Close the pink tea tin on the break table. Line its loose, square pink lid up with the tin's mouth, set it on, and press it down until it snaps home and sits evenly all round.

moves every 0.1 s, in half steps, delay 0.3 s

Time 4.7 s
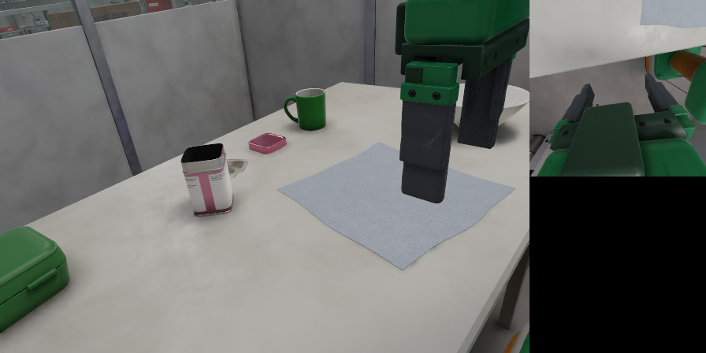C528 R530540316500600500571500570094e577428337

hold
R498500511
R494502528
R487504552
R480506575
R477508592
R475508600
R475508603
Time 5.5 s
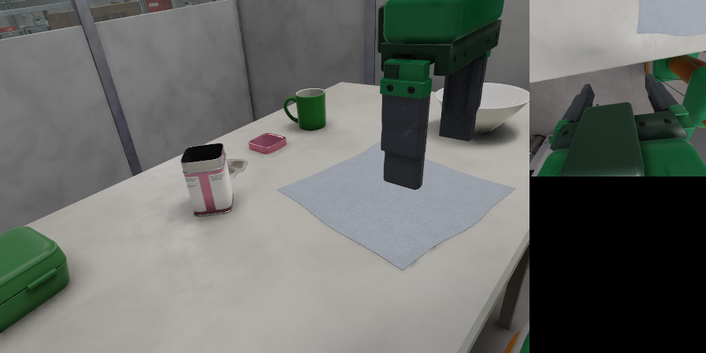C528 R528541327501600500571500570094e575428345

R475510603
R473510604
R473510604
R473510604e482514577
R473508604e484516578
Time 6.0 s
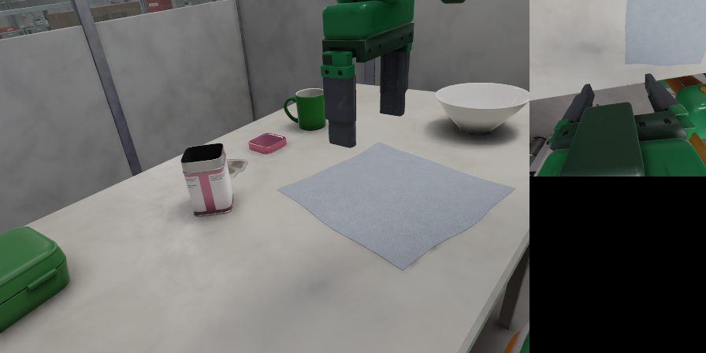C528 R520543354501600499571500570094e569430365

R473508604e484516573
R473508604e486516569
R475510603e485518568
R475510603e485520568
R475508603e485522565
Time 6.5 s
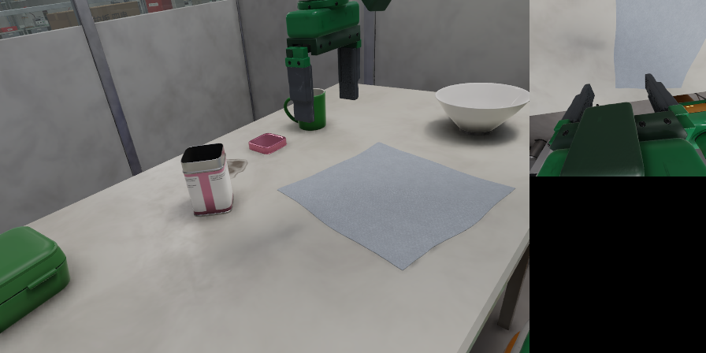C528 R513545382500600499571500570094e565434386

R473508604e485524565
R475510603e485526560
R473508604e484528559
R473510604
R474516601
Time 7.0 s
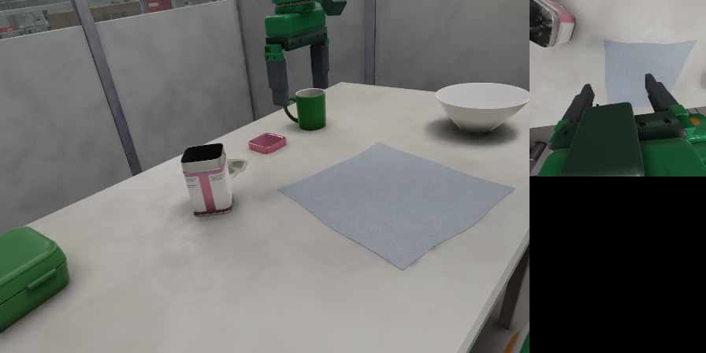C528 R506548410501600499571500570094e560441405

R473520600
R473526600
R472536595503498501500
R473546590
R474562580
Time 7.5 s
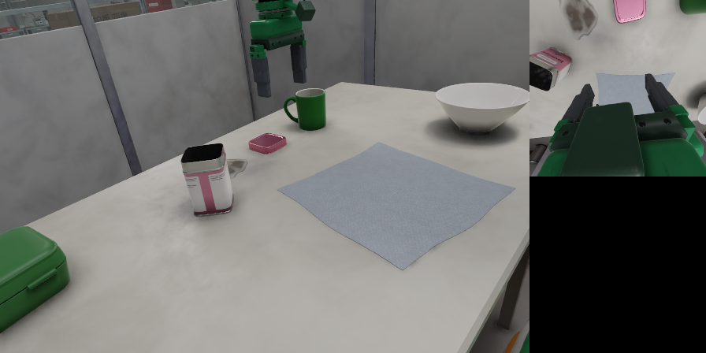C528 R499553438501600499571500570094e554451420

R474574570
R481582554
R484578537
R489566519
R493542507
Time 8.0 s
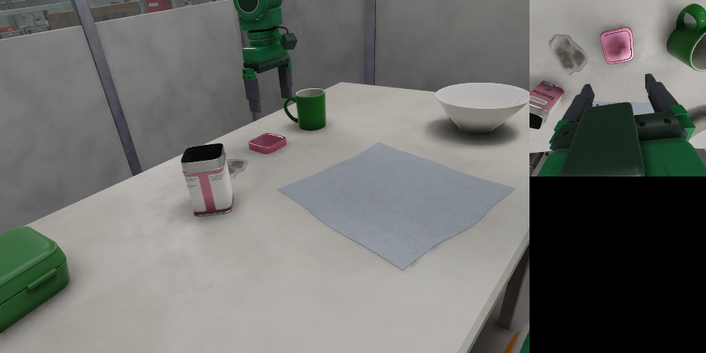C528 R493570458501600499571500571094e544470430

R497524502
R497514499
R497508499
R499504498
hold
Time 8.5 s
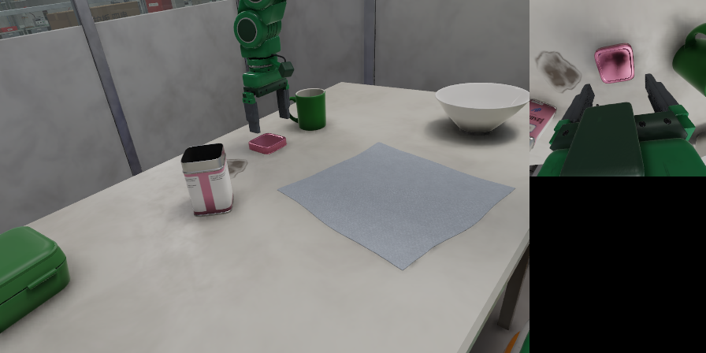C528 R491580461500600500571500571094e541479431

hold
R500504500
R496518505
R492534510
R489546512e484548498
R488550511501500502500
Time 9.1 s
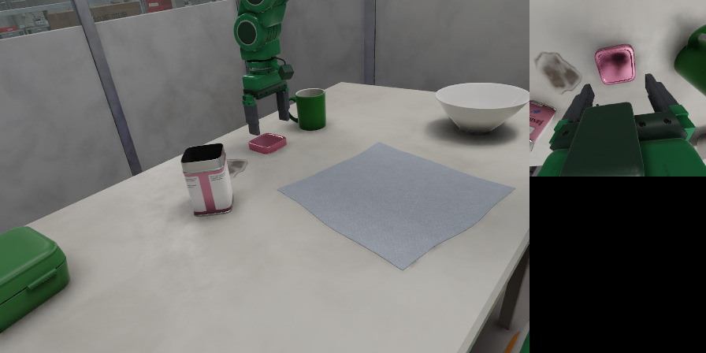C528 R491582461500600500571500571094e540480431

R491542508
R496530505
R497516502
R497508499
R500502500
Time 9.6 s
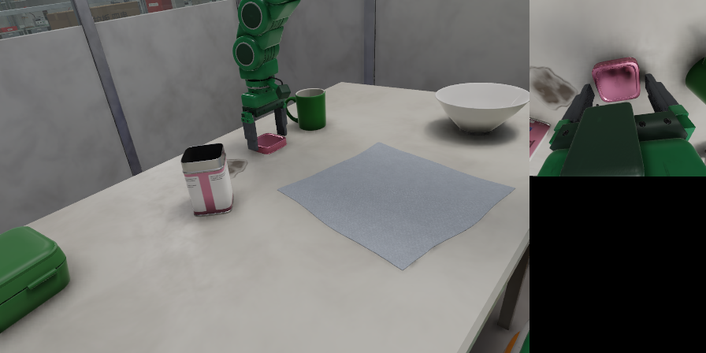C528 R488594464500600500571500571094e536491432

R502502499500500500460
R502502499500500500460
R500502500500500500460
R500502500500500500460
R500502500500500500490
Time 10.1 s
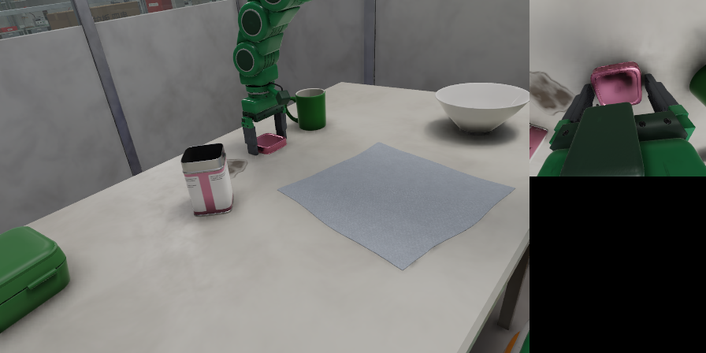C528 R488595464500600500571500571087e536492432

R500502500500500500490
R500502500500500500490
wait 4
R498484494
R498464489
R493436483
R492416477500496500500
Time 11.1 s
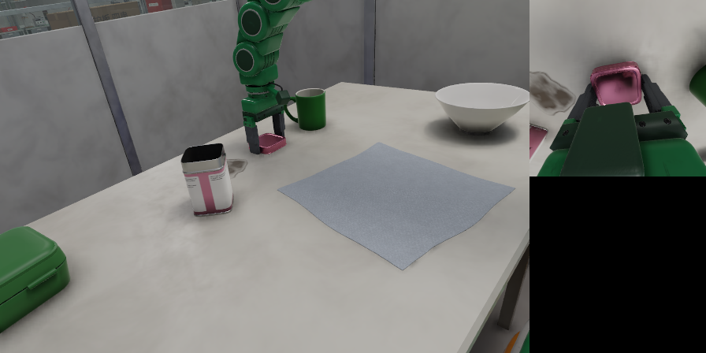C528 R488594464500600500571500571081e536491431

R488406472498490501500
R486400468498482501500
R481402460499476503500
R477412448499470503500
R473424434498468504500
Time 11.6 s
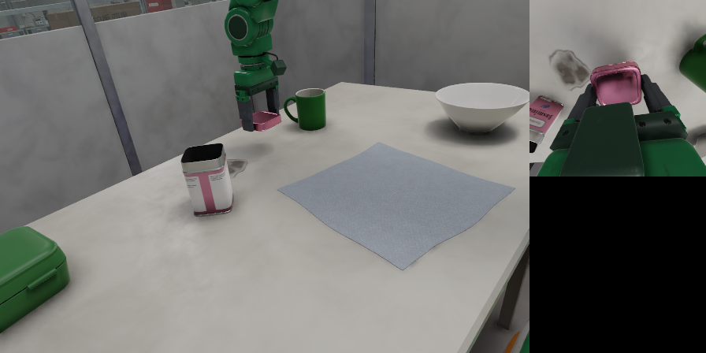C528 R485572457499600500565501576081e539474427

R468434423498468504500
R464454413497468502500
R462472407497468502500
R459486402499468503500
R460494400498468504500
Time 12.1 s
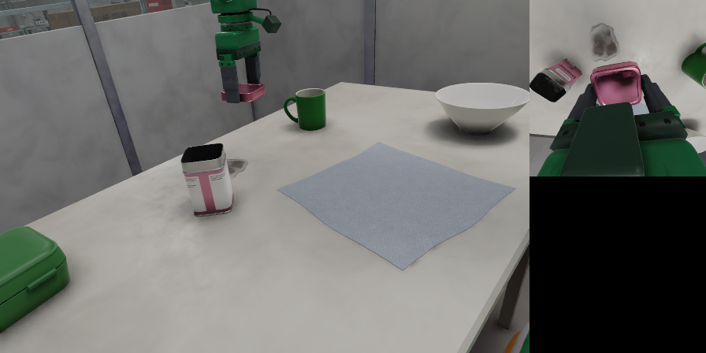C528 R478553438496600498541504591081e539461416

R459500402498468504500
R459506402498470504500
R462516415498474504500
R465524432499478503500
R474524457498486501500
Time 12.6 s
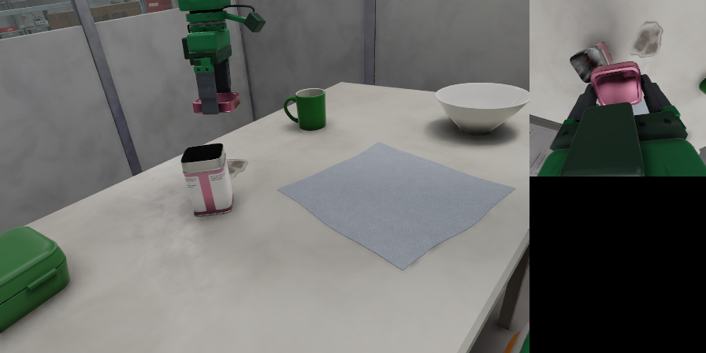C528 R467552411494600495512505599081e532461399

R487520480498494501500
R496514493
R498508497
R498504501
hold
